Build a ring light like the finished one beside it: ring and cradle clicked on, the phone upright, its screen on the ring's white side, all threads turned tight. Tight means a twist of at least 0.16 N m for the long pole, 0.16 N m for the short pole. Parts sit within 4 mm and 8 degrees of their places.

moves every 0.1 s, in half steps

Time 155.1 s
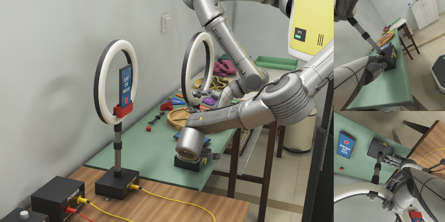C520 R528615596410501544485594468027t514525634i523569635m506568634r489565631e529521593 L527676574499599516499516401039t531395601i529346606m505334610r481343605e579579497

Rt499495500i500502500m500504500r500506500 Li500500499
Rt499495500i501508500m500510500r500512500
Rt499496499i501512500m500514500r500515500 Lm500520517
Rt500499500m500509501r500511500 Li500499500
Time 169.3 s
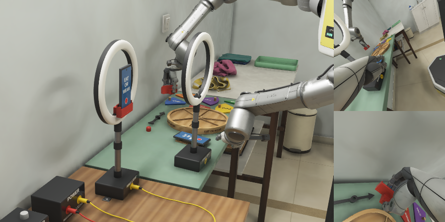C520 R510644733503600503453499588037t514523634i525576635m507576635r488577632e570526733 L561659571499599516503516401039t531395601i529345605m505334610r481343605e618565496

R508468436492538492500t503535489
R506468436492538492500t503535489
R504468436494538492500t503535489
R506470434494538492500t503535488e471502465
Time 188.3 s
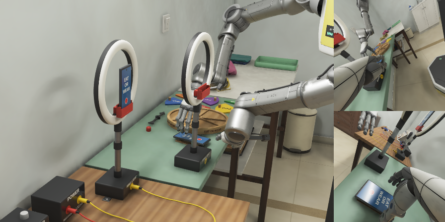C520 R531662657500600500447500415091t510497634i525604636m507605636r489605632e583560738 L561659571499599516503516401039t531395601i529345605m505334610r481343605e618565497

hold
R504514498500498500500
R504530498m500499500r500499500
R502540498t500503500i500497500m500496500r500496500
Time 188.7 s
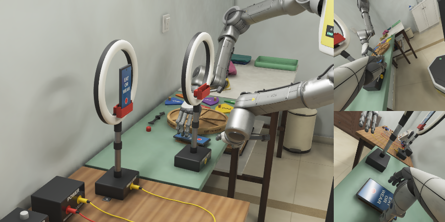C520 R532666657500600500448500414091t510497634i525604636m507604636r489605632e583562736 L561659571499599516503516401039t531395601i529345605m505334610r481343605e618565497

R502540498
R504536498i500497500r500497500
R504526498502500500500t500502500
Rt500501500i499500500m500499500
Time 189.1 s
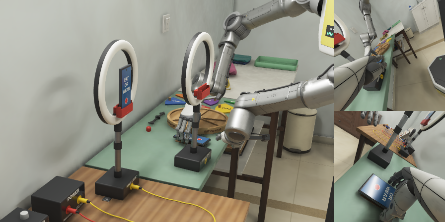C520 R532673656500600500448500414084t510501634i525601636m507601636r489601632e583568734 L561659571499599516503516401039t531395601i529345605m505334610r481343605e618565497

R502502498500500500500t500508501i499496501m500497500
Rt500500499i500499500m500499500
Rt500501499i500498499m500497500r500496500
Rt500500499m500495500
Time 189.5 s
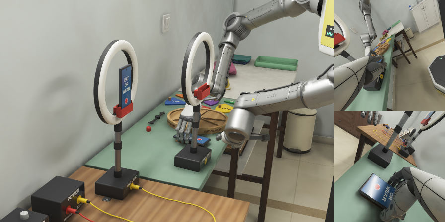C520 R532673656500600500448500414079t511503634i525598636m507598636r489599632e583568733 L561659571499599516503516401039t531395601i529345605m505334610r481343605e618565497

Rt501504500i500497500r500496500
Rt501505500i500495500m500495500r500496500
Rt501505500i500495500m500495500r500496500
Rt501505500i500496500m500495500r500495500
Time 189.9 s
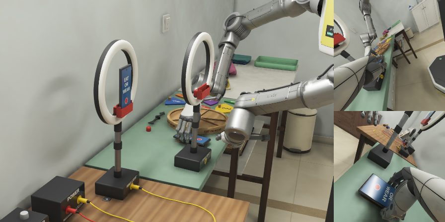C520 R532673656500600500448500414068t512508634i525593635m506592636r489594632e583568733 L561659571499599516503516401039t531395601i529345605m505334610r481343605e618565497

Rt501505500i500495500m500500499r500495500
Rt500499500i500495500m500501500r500495500
Rt500506500i500498500m500498500r499500500
Rt501515500i500494500m500495500r500499500
Rt502525498i500490500m500493499r500498500
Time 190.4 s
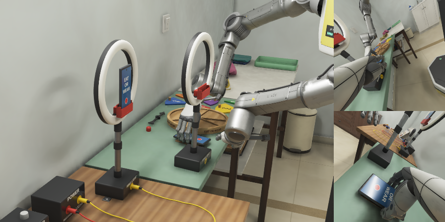C520 R532673656500600500448500415066t512509634i525591636m507592636r489592632e583568733 L561659571499599516503516401039t531395601i529345605m505334610r481343605e618565497

Rt501524498m500493499
Rt501523497i499488499m500492499
Rt501523497
Rt501523497
Rt501523497
Rt501523497
R504482500t501523497
R502456500t501523497
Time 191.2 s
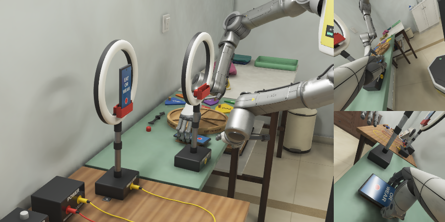C520 R532671657500600500448500415065t512510634i525591635m507591636r489592632e583567734 L561659571499599516503516401039t531395601i529345605m505334610r481343605e618565497

R514432492502500504500t501523497
R535416481504500512500t501523497
R559424468507498522500t501523498
R577446460509498532500t501523498
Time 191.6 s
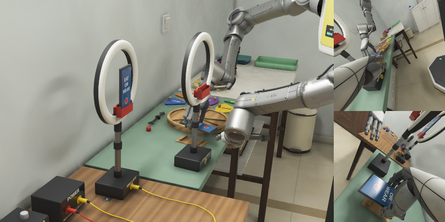C520 R539656652489599504449498414065t512510634i525591635m507591636r489592632e588563741 L561659571499599516503516401039t531395601i529345605m505334610r481343605e618565496

R587468454509498536500t501523497
R589478450509500538500t501523497
R586480444511500538500t501523497
R584478440513500536500t501523497e547584465
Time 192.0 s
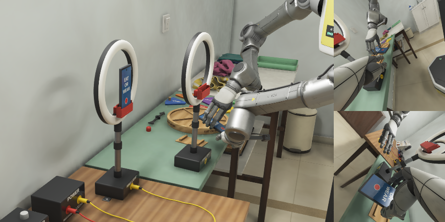C520 R555651642463592511450490414065t512510634i525591635m507591636r489592632e603579741 L561659571499599516503516401039t531395601i529345605m505334610r481343605e618565497

R576470434515498536500t501523497e529582451
R568458426517498534500t501523497e520584435
R556448417517498532500t501523497e508584416
R544438411519498531500t501523497e495580398
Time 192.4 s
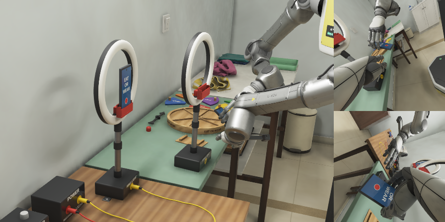C520 R567642627441578521454488412065t512510634i525591635m507591636r489592632e609596728 L561659571499599516503516401039t531395601i529345605m505334610r481343605e618565497

R532432411521500529500t501523497e485574384
R520426415521500527500t501523497e477562375
R510420418521500527500t501523497e471548375
R502416426523500527500t501523497e465534377
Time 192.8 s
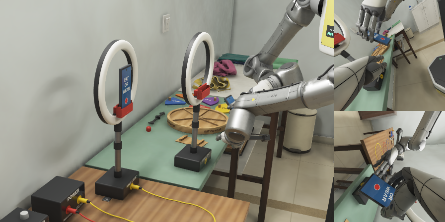C520 R570625610428561531455493411065t512510634i525591635m507591636r489592632e605609704 L561659571499599516503516401039t531395601i529345605m505334610r481343605e618565497

R496412436523500529500t500523497e459516385
R487410448521500531500t500523497e471512401
R479408459521500533500t500523497e500516420
R473410469519500533500t500523497e510514436
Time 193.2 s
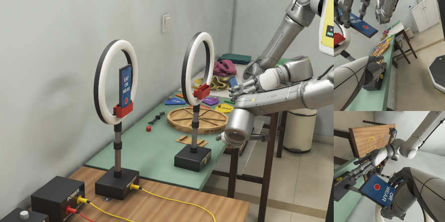C520 R565606600417539540456498410065t512510634i525591635m507591636r489592632e601613683 L561659571499599516503516401039t531395601i529345605m505334610r481343605e618565497

R469410479519498535500t500523497e503508452
R462412487519498535500t500523497e475492465
R452414493519498535500t500523497
R438418500519500535500t500523497
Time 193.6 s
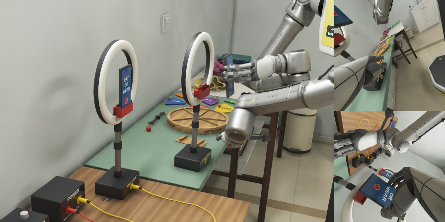C520 R556587598410512542457500410065t512510634i525591635m507591636r489592632e596612675 L561659571499599516503516401039t531395601i529345605m505334610r481343605e618565497

R430438510515500528500t500523497
R425468522508500516500t500523497
R435492530t500523497e463468551
R449502529500498502500t500523497
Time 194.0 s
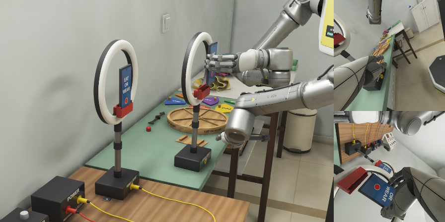C520 R541581602410500543457500410065t512510634i525591635m507591636r489592632e586604681 L561659571499599516503516401039t531395601i529345605m505334610r481343605e618565496

R467504519t500523497
Rt500523497
Rt500523497
Rt500523497
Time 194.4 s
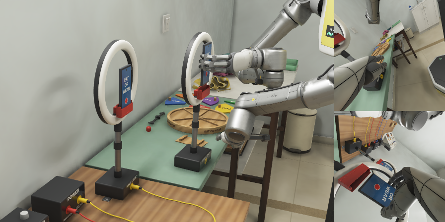C520 R538581603409500542458500409065t512510634i525591635m507591636r489592632e584602685 L561659571499599516503516401039t531395601i529345605m505334610r481343605e618565496

Rt500523497
Rt500523497r501497499
Rt500523497
R500500504t500523497
Rt500523497r500496500
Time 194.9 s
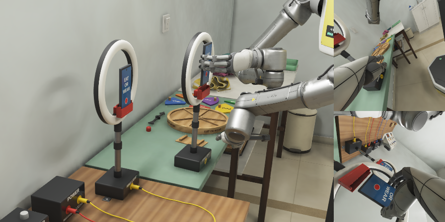C520 R538582603409500542458500409065t512510634i525591635m507591636r490592631e584602685 L561659571499599516503516401039t531395601i529345605m505334610r481343605e618565497

Rt500523497
Rt500523497
R504498500t500523497
Rt500523497
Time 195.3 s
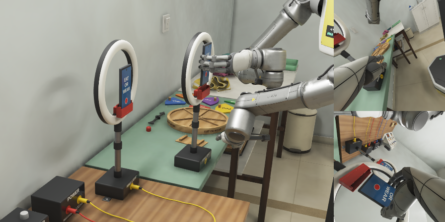C520 R538582604409500542458500409065t512510634i525591635m507591636r490591631e584602685 L561659571499599516503516401039t531395601i529345605m505334610r481343605e618565497

R506500500t500523497
R508504498498502498500t500523497
R506508498t500523497
R502508500t500523497
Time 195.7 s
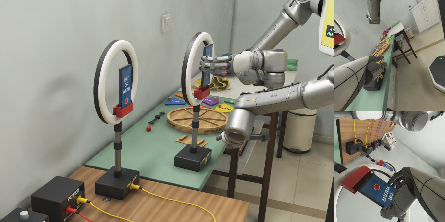C520 R539583603410501543457500410065t512510634i525591635m507591636r490591631e585603684 L561659571499599516503516401039t531395601i529345605m505334610r481343605e618565497

R500508502t500523497
R498506504t500523497
R498506504t500523497
R498508504t500523497
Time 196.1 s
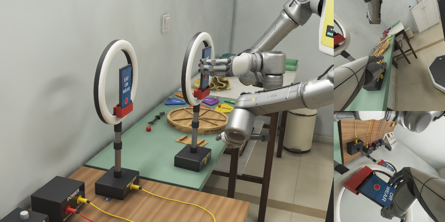C520 R538585604410501543457500410065t512510634i525591635m507591636r490591631e586603685 L561659571499599516503516401039t531395601i529345605m505334610r481343605e618565497

R502508502t500523497
R502508500t500523497
R504508500500500498500t500523497
R504510500t500523497
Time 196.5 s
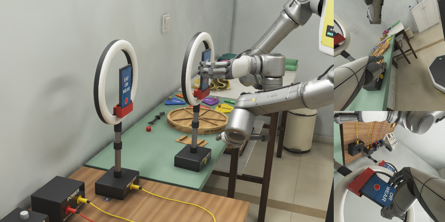C520 R538588604410502543457500410065t512510634i525591635m507591636r490591631e587604686 L561659571499599516503516401039t531395601i529345605m505334610r481343605e618565497

R504510502498500498500t500523497
R504508502498500498500t500523497
R502508502t500523497
R502508500500500498500t500523497
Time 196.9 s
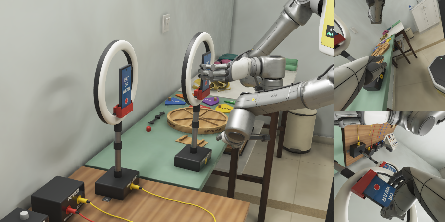C520 R538590604410504543457500410065t512510634i525591635m507591636r490591631e588605687 L561659571499599516503516401039t531395601i529345605m505334610r481343605e618565497

R502510500t500523497
R502508500t500523497
R502508500t500523497
R502506502t500523497
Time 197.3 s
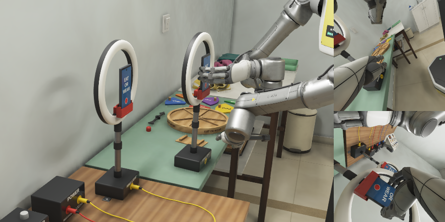C520 R538592604410504543457500410065t512510634i525591635m507591636r489591631e589605687 L561659571499599516503516401039t531395601i529345605m505334610r481343605e618565497

Rt500523497
R502498500t500523497
Rt500523497
Rt500523497
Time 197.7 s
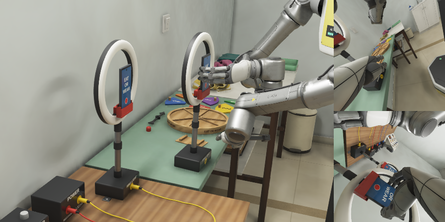C520 R538592604410504543457500410065t512510634i525591635m507591636r489591631e589605687 L561659571499599516503516401039t531395601i529345605m505334610r481343605e618565497

R502498502t500523497
Rt500523497
Rt500523497
Rt500523497
Rt500515499i500492500m500495499r500498500
Rt500504500i500498500m500499500r500499500
Rt500499500i500501500m500501500r500501500
hold
Ri500501500m500501500r500501500
Rt500499500i500501500m500501500r500502500
Rt499497500i500504500m500504500r500504500
Rt499493500i500507500m500507500r500507500
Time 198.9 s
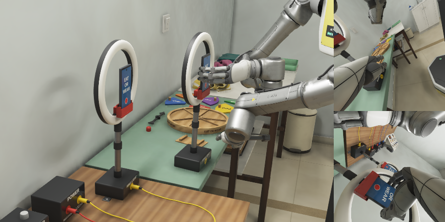C520 R538592604410504543457500410071t511507634i525594636m507594636r489594631e589605687 L561659571499599516503516401039t531395601i529345605m505334610r481343605e618565497

Rt499495500
Ri500503500
Rr499501500
hold
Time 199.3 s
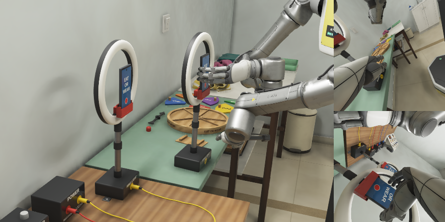C520 R538592604410504543457500410082t511502634i525600636m507600636r489600631e589605687 L561659571499599516503516401039t531395601i529345605m505334610r481343605e618565497

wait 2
Rt500501500
R508498498
R522498491
R540498483
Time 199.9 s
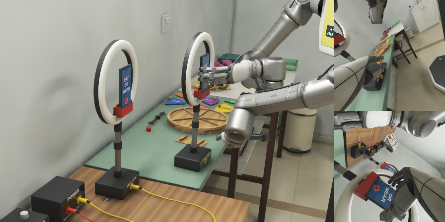C520 R540592603410504543457500410081t511502634i525600636m507600636r488600631e589606686 L561659571499599516503516401039t531395601i529345605m505334610r481343605e618565497

R555496475
R565494472
R569496470502500502500
R565496472504500504500t500497500i500503500m500503500r500503500
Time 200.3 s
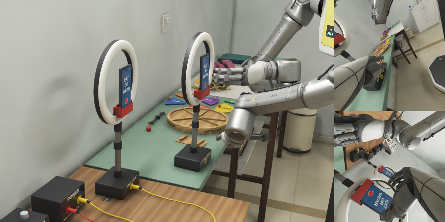C520 R552591597410504543457501410081t511502634i525600636m507600636r488600631e595610678 L561659571499599516503516401039t531395601i529345605m505334610r481343605e618565497

R559496478506502506500t499494500i500506500m500506500r500507500e515510460
R549496481506502506500t499491500i500509500m500509500r500510500e513508464
R538496485506502506500t499491499i500509499m500510499r500509500e521512473
R526498493506502506500t499494499m500507500r500506500e522512483
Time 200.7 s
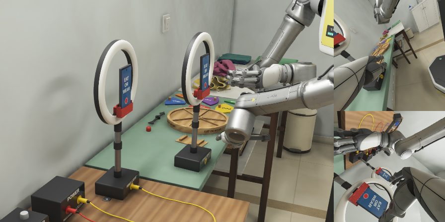C520 R562590593410498544456503410100t509493634i525610635m507609635r488610631e599613670 L561659571499599516503516401039t531395601i529345605m505334610r481343605e618565497

R516496496
R506498500i500501500
hold
hold
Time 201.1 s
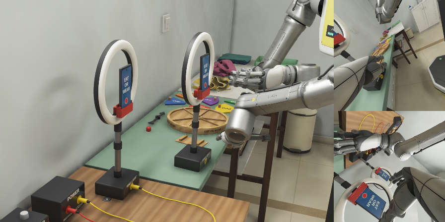C520 R564590592410496544456503410104t509490633i525613635m507613636r488613631e601614669 L561659571499599516503516401039t531395601i529345605m505334610r481343605e618565497

hold
R486500510498500496500t501504501i500498501m500499500r500499500
R468500517494500494500t501507501i500495501m500495500r500496500
R449500527492498492500t501507501r500495500
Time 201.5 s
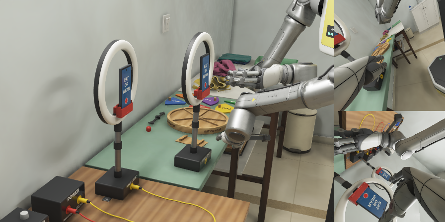C520 R561590593410499544456503410100t509494634i525609636m507611636r488611631e600613671 L561659571499599516503516401039t531395601i529345605m505334610r481343605e618565497

R439502530492498492500i500499499m500496500r500495500
R433502534492498492500m500496500r500496500
R433502534492498494500t500502500i500503498m500496500r500496500e469478545
R441502530496500496500t501504500m500495500r500495500e471478541
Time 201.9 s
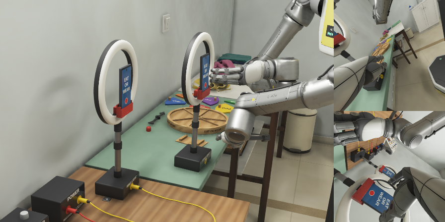C520 R547591600410506543457500410090t510498634i524603637m507606636r488605631e595610681 L561659571499599516503516401039t531395601i529345605m505334610r481343605e618565497

R449500525498500498500i500509498m500495500r500496500
R461500519t500501500i501509498m499500500r500499500
R474500515t500507501i500502500m500498500r500499500
R488500510t500501500i500501499
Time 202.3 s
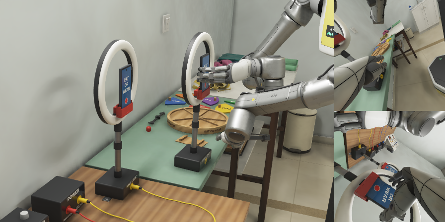C520 R538592604410507543457500410087t511502634i525609636m506602636r488602631e591607686 L561659571499599516503516401039t531395601i529345605m505334610r481343605e618565497

Ri500497500
Ri500497499
R502498500t500500499i501503499m500498500r500498500
Rt501503500i500504498m500495500r500495500
